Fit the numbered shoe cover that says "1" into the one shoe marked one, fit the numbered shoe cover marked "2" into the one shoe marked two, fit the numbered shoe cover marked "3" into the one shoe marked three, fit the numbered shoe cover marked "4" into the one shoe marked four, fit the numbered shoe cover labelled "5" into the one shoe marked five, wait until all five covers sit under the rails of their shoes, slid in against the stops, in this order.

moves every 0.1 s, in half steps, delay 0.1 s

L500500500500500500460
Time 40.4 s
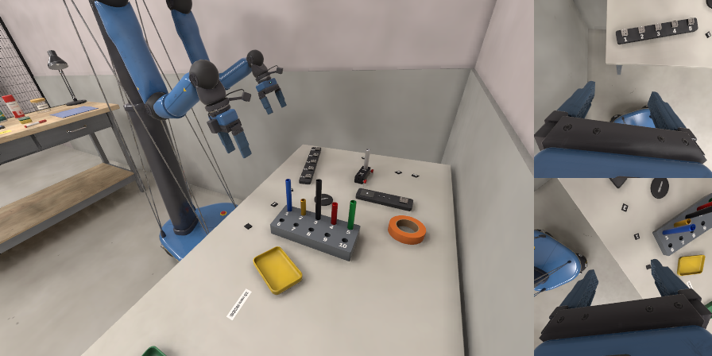C531 R467581417524597497558483421094e395551467 L500580526535591476438503422094e415552579

L497502492497508499460
L492508484497520497460
L486520471495534497500
L482530458491548497460
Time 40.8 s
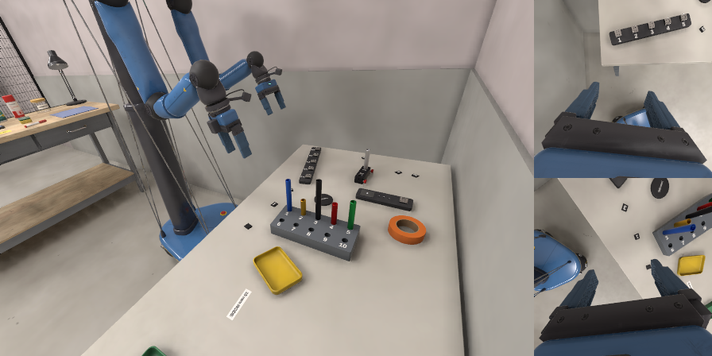C531 R467581417524597497558483421094e395551467 L499583522532589469427502432066e414552579

L476542447487558494466
L472552440482564491500
L473558437480562492500
L473558439480556492500
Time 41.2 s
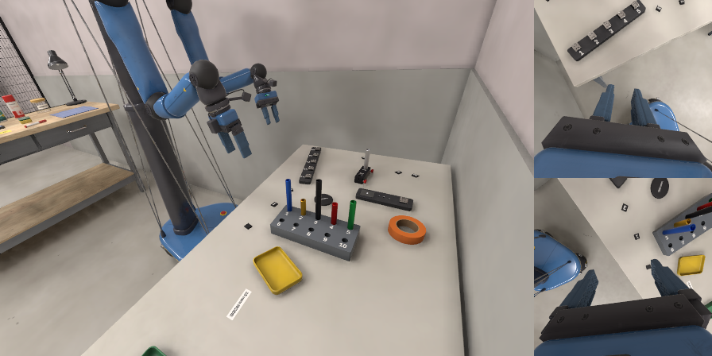C531 R467581417524597497558483421094e395551467 L492596507514582445403502477032e414552580

L475556445480548492500
L478554453481538494500
L482550460484530497500
L484548465487524498500
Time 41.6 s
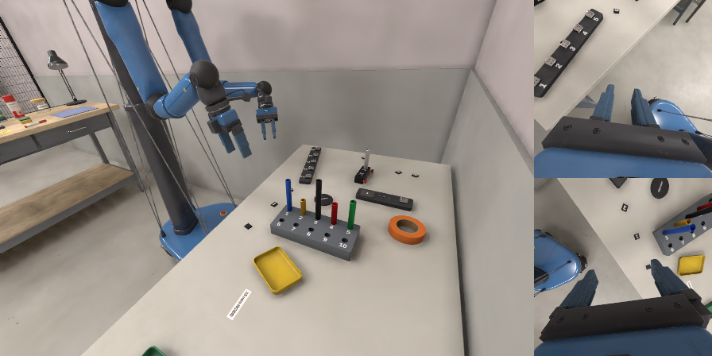C531 R467581417524597497558483421094e395551467 L488606498501574433400504502032e419551577

L487544473492516501500
L491536480497512503500
L494528487499508503500
L496522493499504504500
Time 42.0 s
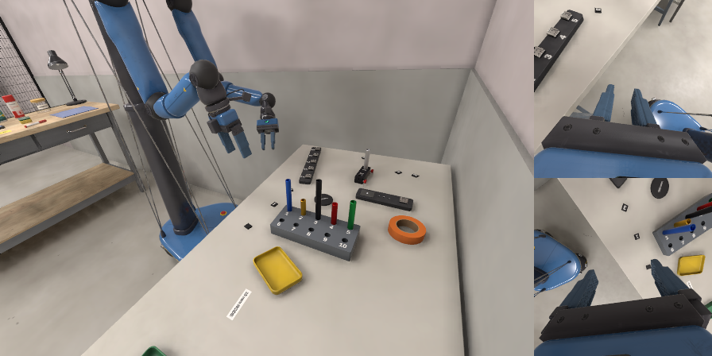C531 R467581417524597497558483421094e395551467 L486615493493572430401503513032e424549573

L497516497501502504500
L499510498503500503500
L500506500
hold
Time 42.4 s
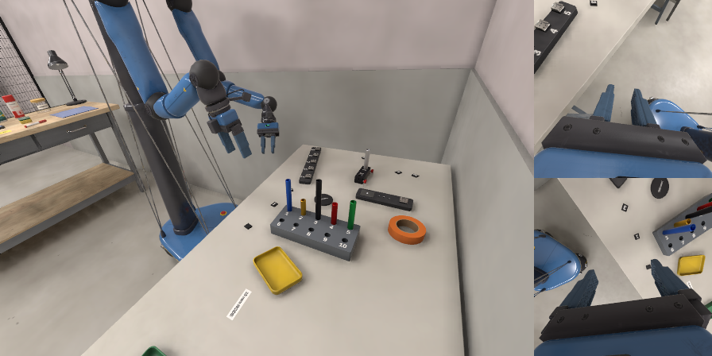C531 R467581417524597497558483421094e395551467 L486617492491572431401500513032e427548572

hold
hold
B501500498
B505501493
B509501486
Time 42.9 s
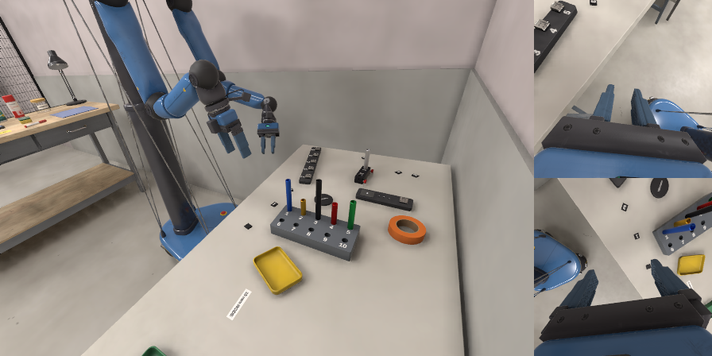C531 R466580416524597497558483420094e395551467 L486617491491572431401501514032e428548571

B514502480
B518502474
B522503467
B525503462
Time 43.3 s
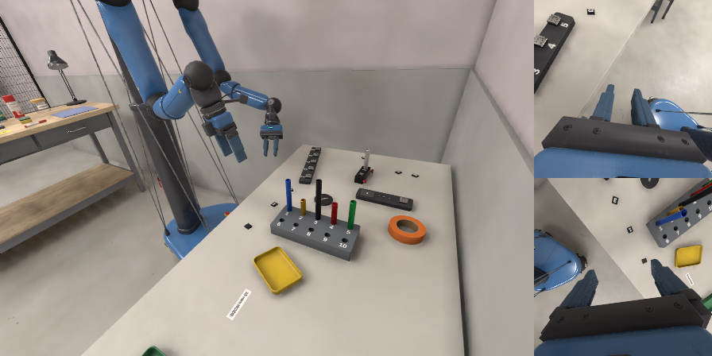C531 R464581408524597495551483416094e397551464 L490618481485572432402501522032e438548565

B528503458
B531503454
B533504451
B534504449
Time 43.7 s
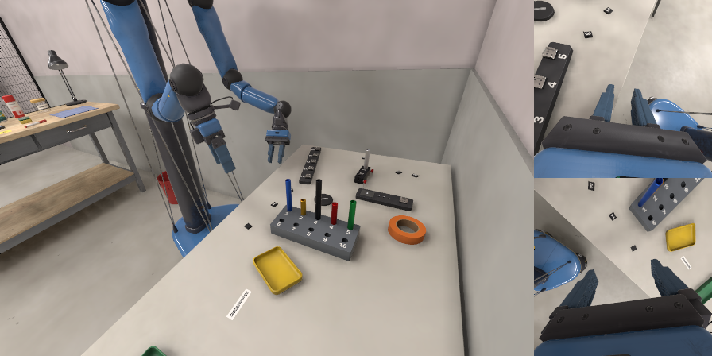C531 R458581394523597491539483409094e399551459 L493617463476572435407501536032e454548553

B535503447
B536503446
B535504447
B534504449
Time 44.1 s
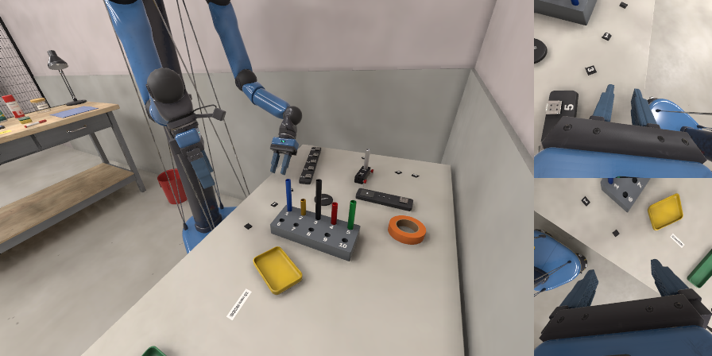C531 R447581377521597487521483404094e401551453 L495618438464572441415500552032e471548537

B532503451
B531503454
B528503458
B525503462
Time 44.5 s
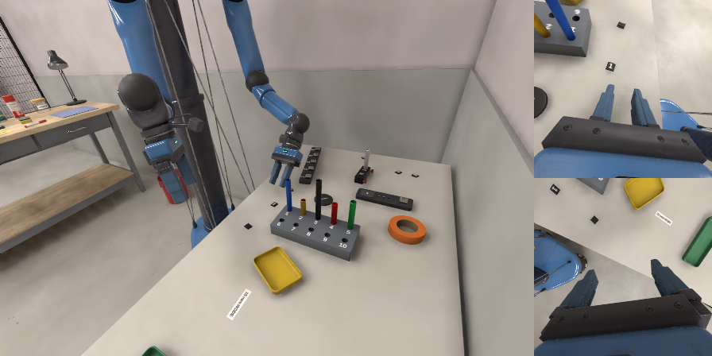C531 R438581367519597485509483402094e402551447 L493618421457572446422500562032e483548520

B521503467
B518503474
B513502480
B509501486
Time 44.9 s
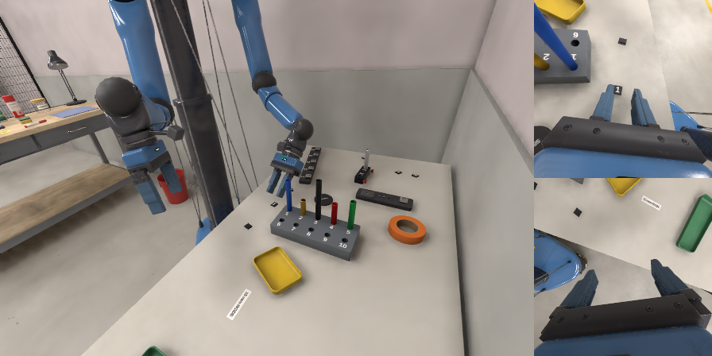C531 R431581360518597483501483401094e402551444 L490618410453572450428500569032e489548509

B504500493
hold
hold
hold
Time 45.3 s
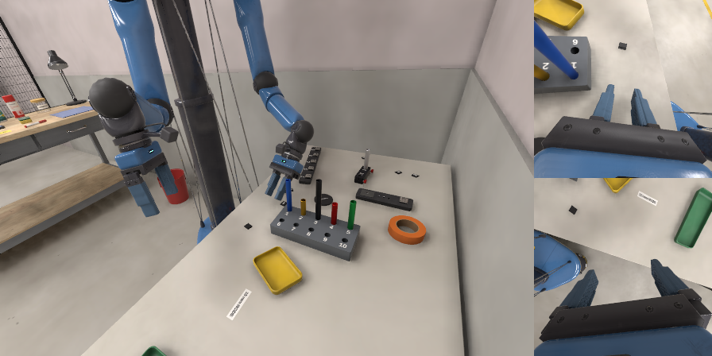C531 R429581360518597483499483401094e402551443 L489618409452572450428500570032e489548508

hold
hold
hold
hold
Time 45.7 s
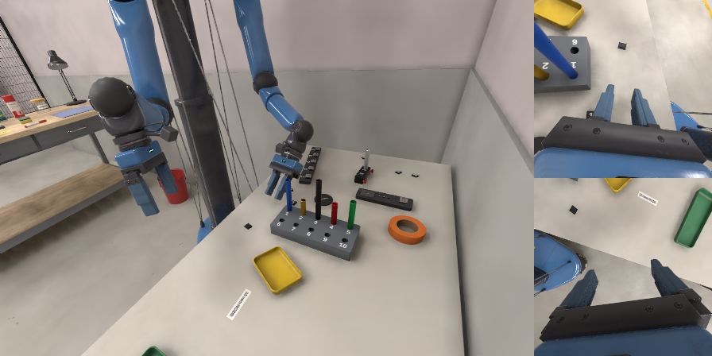C531 R430581360518597483499483401094e402551443 L490618409452572450428500570032e489548508

hold
hold
L501492502497500499500
L504484505496500499500
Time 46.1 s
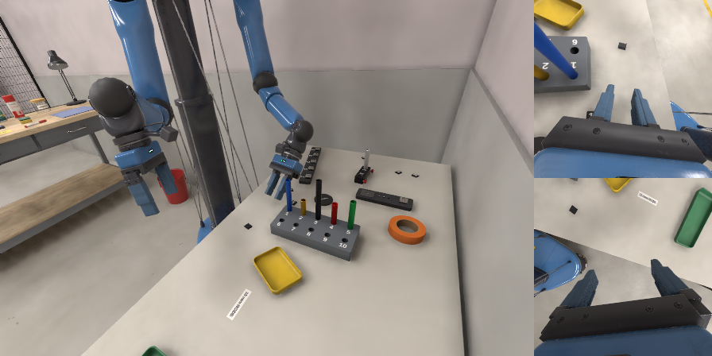C531 R429581360518597483499483401094e402551443 L490617409452572450428501570032e489548508

L509476509496500499500
L516466516495500497532
L525458525
L532454532498498501500
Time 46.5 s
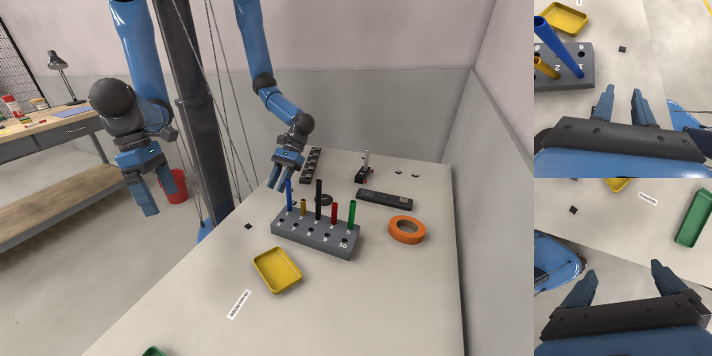C531 R429581360518597483499483401094e402551443 L494608413453571447428504569032e488550514

L532456534501498502500
L529464530503500501500
L525472523504500501500
L520480521
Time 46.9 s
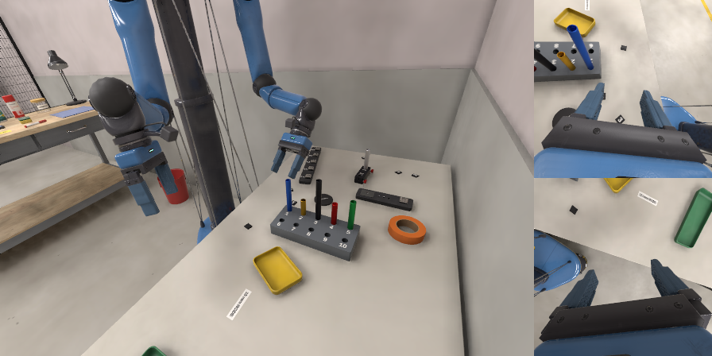C531 R429581360518597483499483401094e402551443 L500601419453572448428503569064e488552519

L513490515503500501500
L509496508505500503500
L503498503
L501500502500500500500
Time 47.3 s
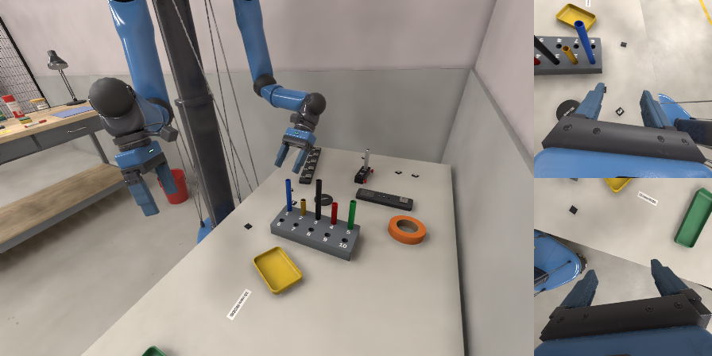C531 R429581360518597483499483401094e402551443 L502600421452572450428500569064e489551519

hold
hold
L504506492497496499468
L510516486496494499500
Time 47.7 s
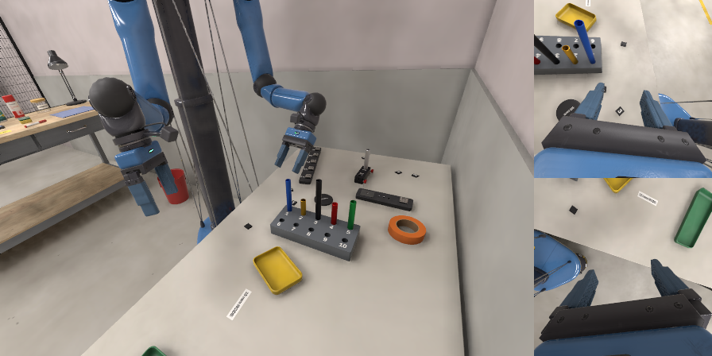C531 R429581360518597483499483401094e402551443 L503601421454572448427501568064e489552519

L515528480496492499500
L515540476496490499500
L514544472497490499500
L514544472499490498500
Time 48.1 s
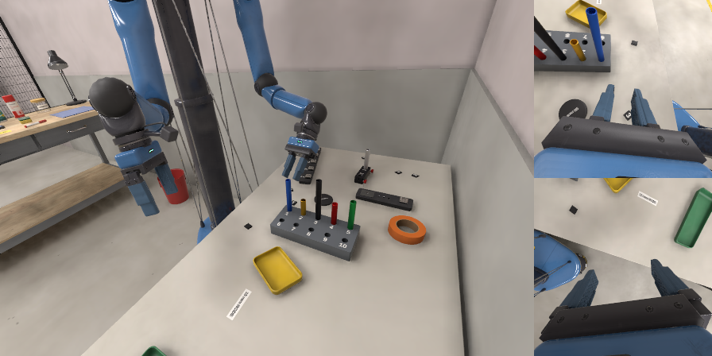C531 R429581360518597483499483401094e402551443 L506609415457571443422503563032e491550516

L509538478502492499500
L504530482
L500520487503498501500
L499514492504498501500
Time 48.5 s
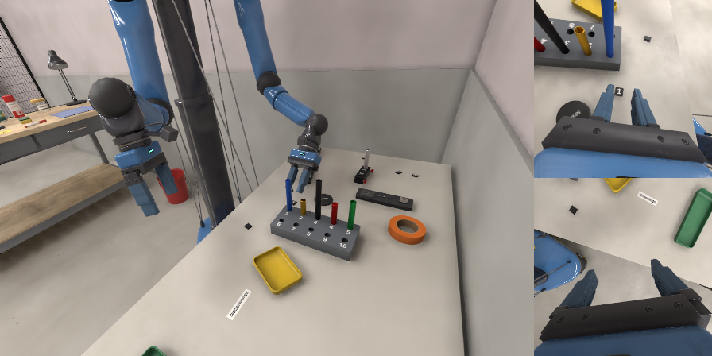C531 R429581360518597483499483401094e402551443 L507616411459571443420502560032e493548510

L498508494
L499504496503500501500
hold
L500500500
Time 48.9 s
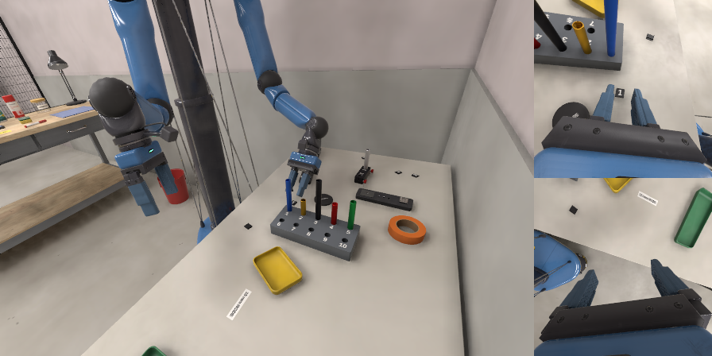C531 R429581360518597483499483401094e402551443 L507617410459572444420500560032e494547508

hold
hold
L497506497
L495512491500502500500
L496514489
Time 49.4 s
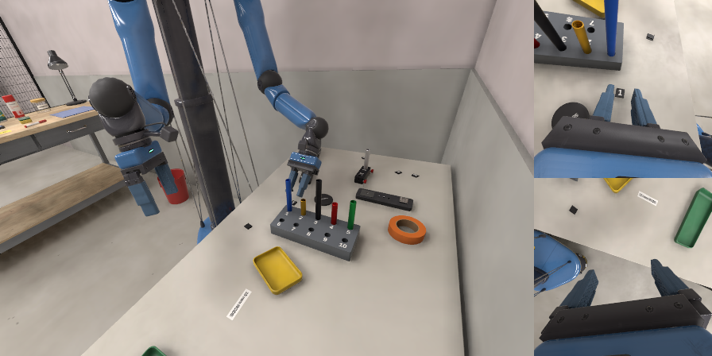C531 R429581360518597483499483401094e402551443 L506619410459572445420500560032e495547507

L497514491
L498514494
L499510496
L499508498
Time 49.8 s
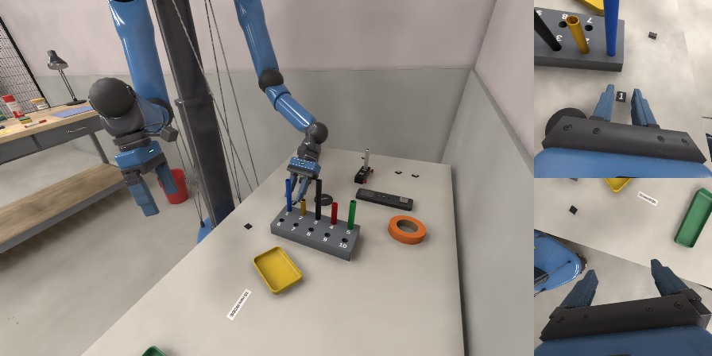C531 R429581360518597483499483401094e402551443 L506622408458572445420500560032e496545504

L500506500
hold
hold
L501500502500500500468
hold
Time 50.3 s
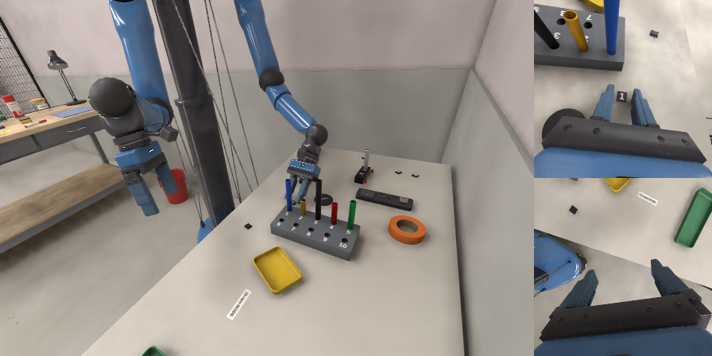C531 R429581360518597483499483401094e402551443 L506623408458572445420500560032e496545503

hold
hold
hold
hold
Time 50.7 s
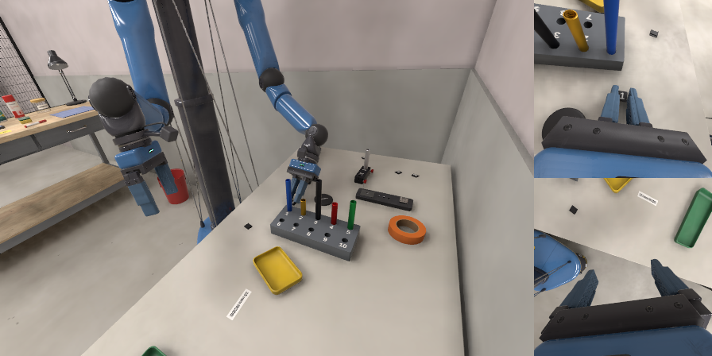C531 R429581360518597483499483401094e402551443 L506623408458572445420500560017e496545503

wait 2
L500496500497502497500
L501488502491504492500
L503482508487508485500
L503480516482512477500
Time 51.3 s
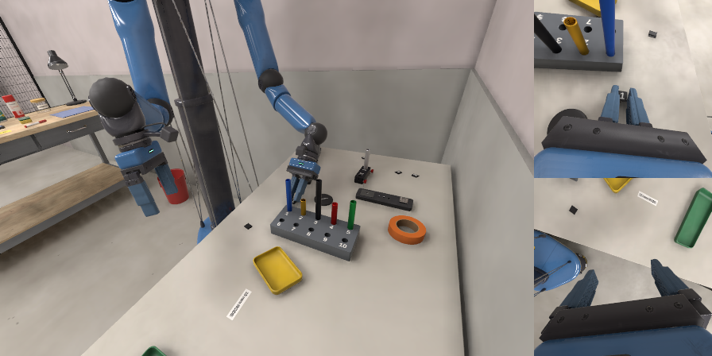C531 R429581360518597483499483401094e402551443 L506621408461571442423509563017e494547507

L504478526478520465500
L507478534477526455500
L511478539478532446500
L513480544479538437500
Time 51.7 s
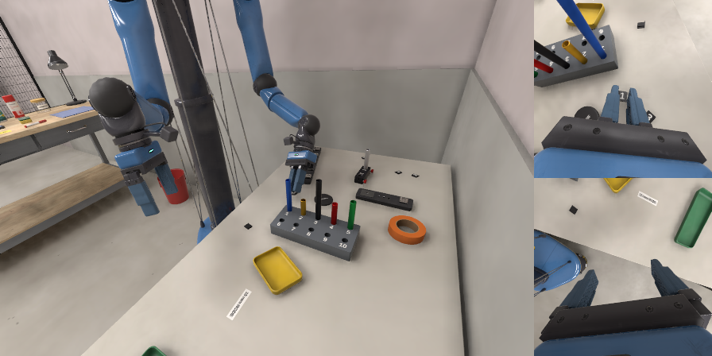C531 R429581360518597483499483401094e402551443 L508616416473572436445543572017e487552521

L515482550482542434500
L513484552486544433500
L513486552490546432500
L516488554494546430500
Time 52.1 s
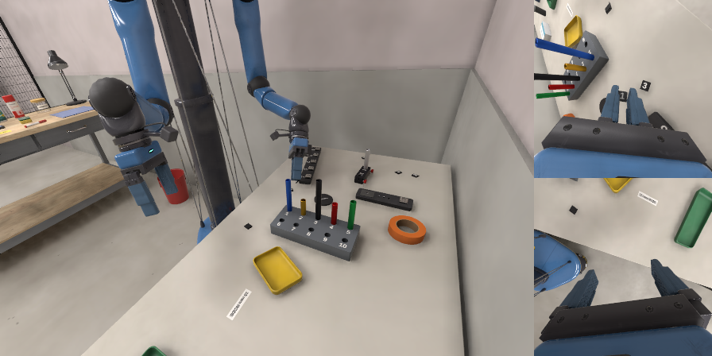C531 R429581360518597483499483401094e402551443 L511612427489574434501567575017e479554535

L516490554498546431500
L514492554503548432500
L514492554507548432500
L516492556509548432500
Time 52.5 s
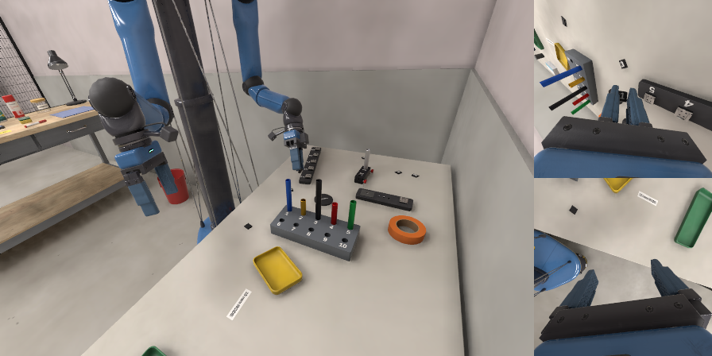C531 R429581360518597483499483401094e402551443 L515610439505576436560549563017e473554546

L516492556514548434500
L516494556518548435500
L516496556521550436500
L516496556523550437500
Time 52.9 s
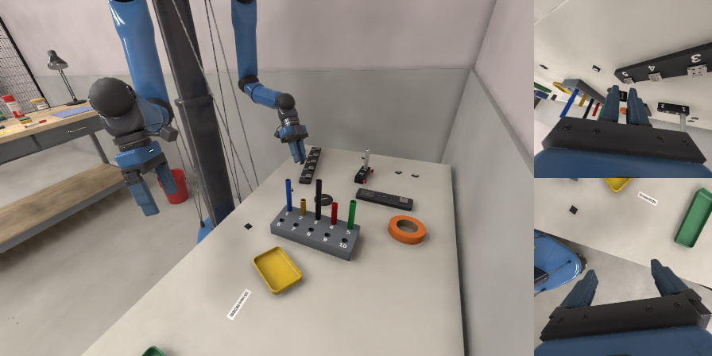C531 R429581360518597483499483401094e402551443 L518608452521578440593503536017e467552556

L516496556526550439500
L516498556530550439500
L516500556534550442500
L516498556536550444500
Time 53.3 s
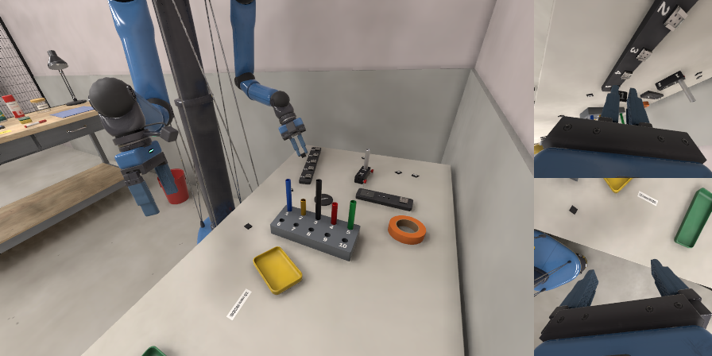C531 R429581360518597483499483401094e402551443 L522608465534577447589455493017e462550564

L516498556539550445500
L516502556541550446500
L519504557544550449500
L518502555547548451500
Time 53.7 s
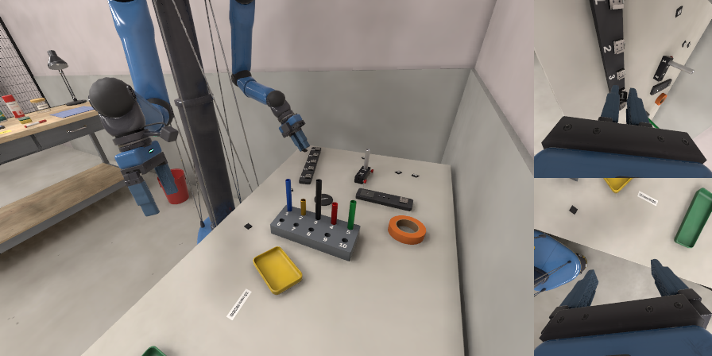C531 R429581360518597483499483401094e402551443 L526608477547576455553435446017e458547570

L518504555548548454500
L518508555551548456500
L518510555555548456500
L518512555556546460500
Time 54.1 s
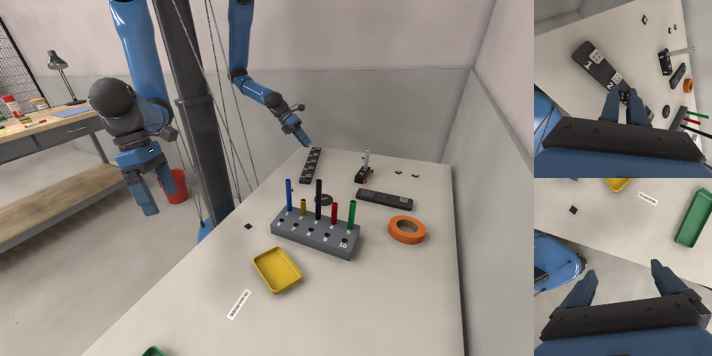C531 R429581360518597483499483401094e402551443 L530610489558573465505454411017e454544574

L518512549552540468500
L516516541546532474500
L515518533538526481500
L514520523530518488500
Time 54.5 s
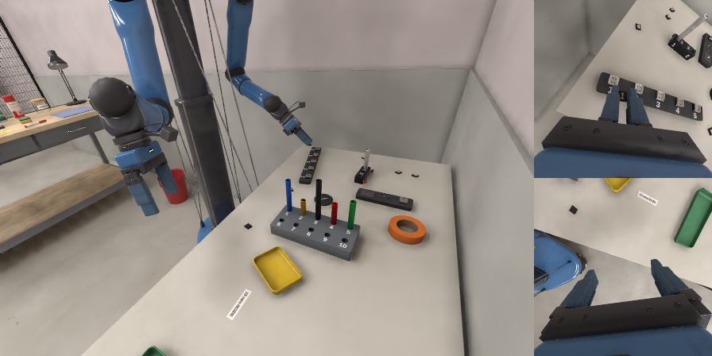C531 R429581360518597483499483401094e402551443 L534613499565571474473490404017e451543574

L509520514519510494500
L506516506509504497500
L503508501504502499500
hold
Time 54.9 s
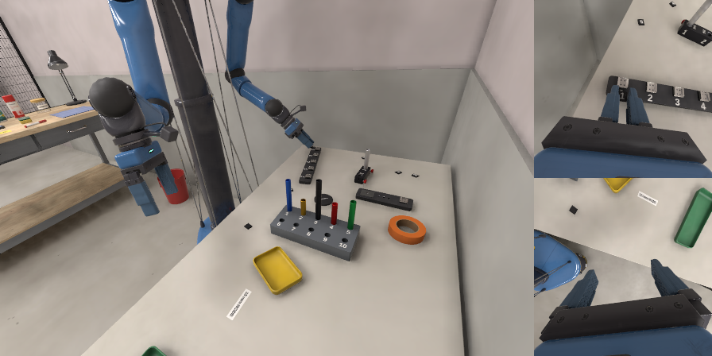C531 R429581360518597483499483401094e402551443 L535617501566571478468500405017e451544572

L500500500
hold
hold
L506502500501498502500
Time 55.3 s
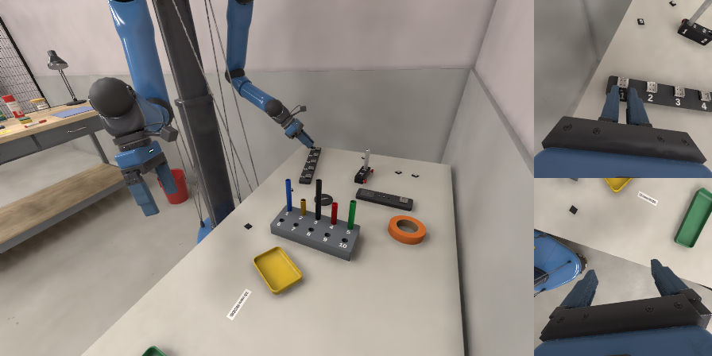C531 R429581360518597483499483401094e402551443 L535617501566572478468500405017e451544572

L513506500
L512506498
L508504497
L506502498
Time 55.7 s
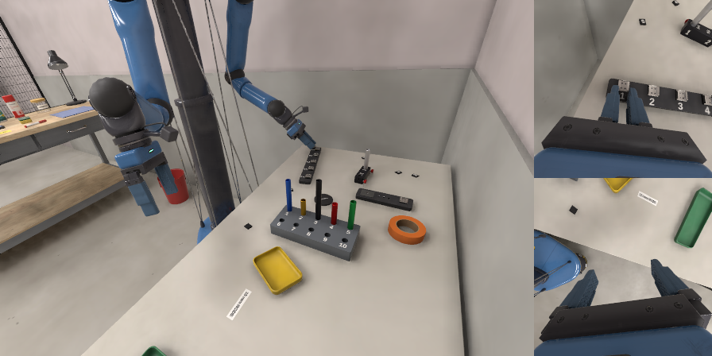C531 R429581360518597483499483401094e402551443 L538618500566572478469500405017e451545569

L504502499
L502502499
L504502499
L508500497
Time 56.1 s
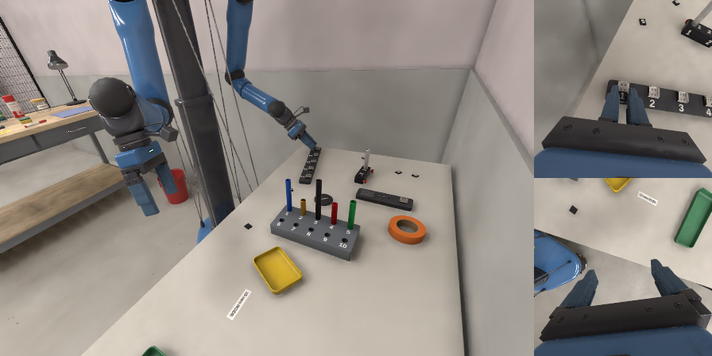C531 R429581360518597483499483401094e402551443 L539618500566572478469500405017e451546568

L512498498
L512498498
L511500496
hold
